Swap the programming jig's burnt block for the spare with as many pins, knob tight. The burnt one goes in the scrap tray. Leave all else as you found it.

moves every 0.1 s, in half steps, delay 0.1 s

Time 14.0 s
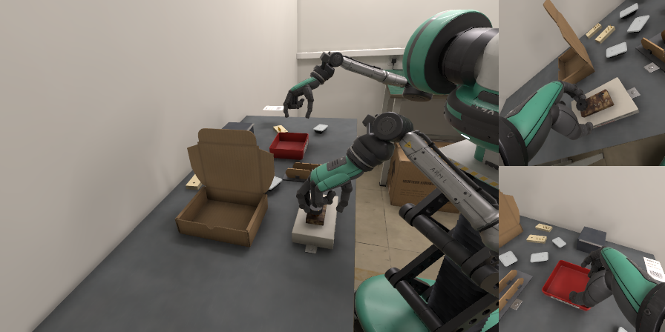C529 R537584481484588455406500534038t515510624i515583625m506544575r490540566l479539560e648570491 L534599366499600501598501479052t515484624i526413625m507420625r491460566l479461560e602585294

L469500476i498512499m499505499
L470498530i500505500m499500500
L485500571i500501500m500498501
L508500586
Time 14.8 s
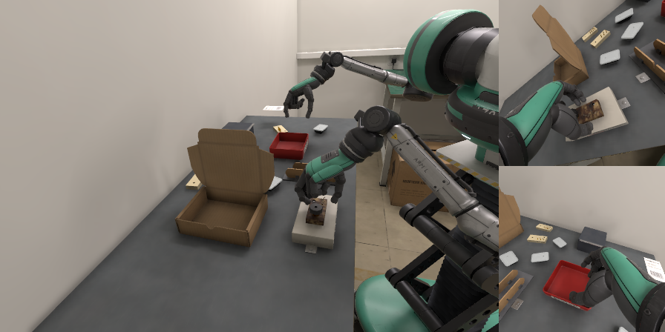C529 R538583480484588456406500533038t515510624i515583625m506544575r490540566l479539560e648570491 L537599376500600500598501479045t515484624i524424625m506423626r491460566l479461560e598586304

L498500440
L487500425e519490445
L484502418m497510498
L477502439m497514498
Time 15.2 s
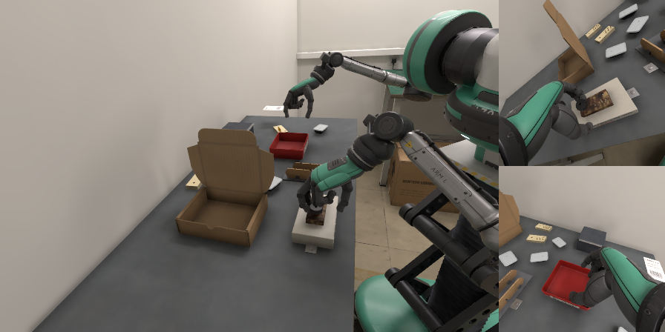C529 R537584481484588455406500534038t515510624i515583625m506544575r490540566l479539560e648570491 L534599366499600500598501479052t515484624i526413625m507420626r491460566l479461560e602585294

L470502470i497512500m499505499
L473498494m500499500
Li500501500
Li500499500
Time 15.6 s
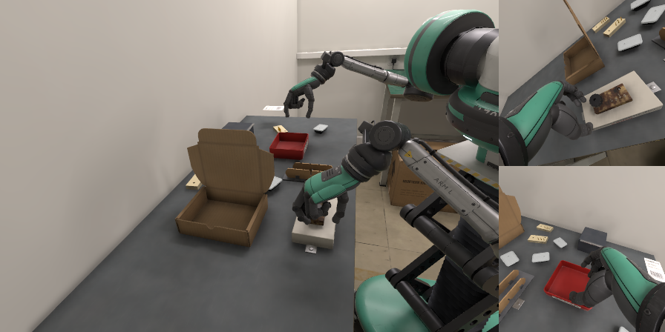C529 R538583480484588456406500533038t515510624i515583625m506544575r490540566l479539560e648570491 L530599362500600500598500479044t515484624i524424625m506423625r491460566l479461560e601584293

hold
L501498504
L498498534
L498500567
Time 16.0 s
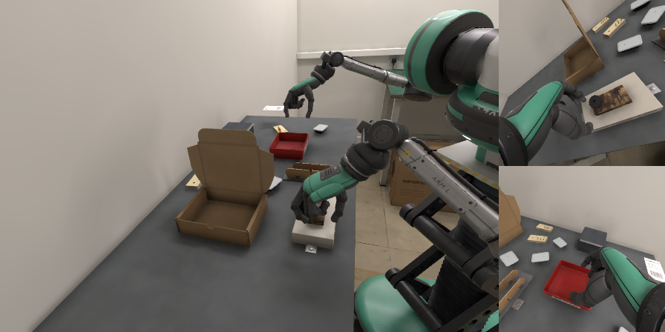C529 R538583480484588456406500533038t515510624i515583625m506544575r490540566l479539560e648570491 L530599366500600500598500479045t515484624i523424625m506423625r491460566l479461560e600584295

L511500585
L529500579
L540498538
L538498495
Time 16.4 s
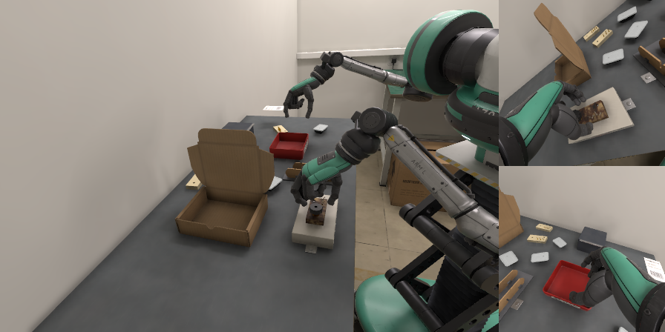C529 R538583480484588456406500533038t515510624i515583625m506544575r490540566l479539560e648570491 L535599378500600500598500479045t515484624i523424625m506423625r491460566l479461560e596586305

L518500457
L496500439
L486500427
L486502421m497510499
